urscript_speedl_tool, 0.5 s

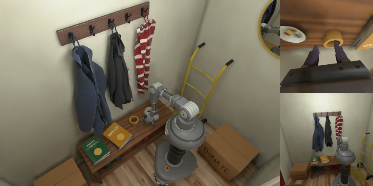R 72 1719 1090, -45 82 36, -63 1 -78, 47. Camera 1839, 1 76 65, 100 -2 0

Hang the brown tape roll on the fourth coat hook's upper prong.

speedl(in_tool([-0.068, -0.016, 0.114, -0.01, -0.01, 0.01]), a=5)
rq_move(127)
